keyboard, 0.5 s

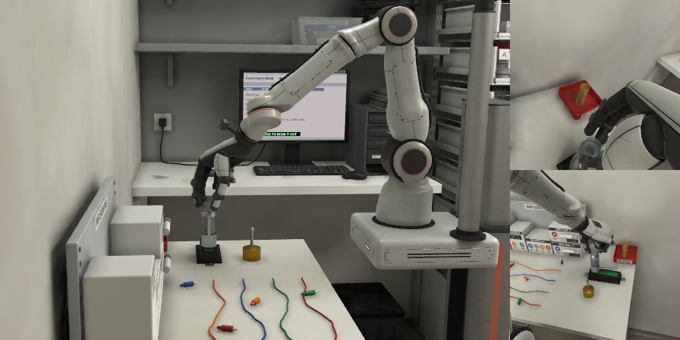R -123 415 1749, -17 96 -22, -67 5 74, 32, tips 21 40 177, 34 92 178, 9 93 177, -14 61 80, -32 59 73. Camera 1460, 0 18 98, 100 -1 0

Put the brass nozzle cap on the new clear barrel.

> r7 w1 i3 e1 l3 z14 thumb 0 -8 0 index 0 10 0 middle 0 8 1 ring 0 -2 10 little 1 -2 5
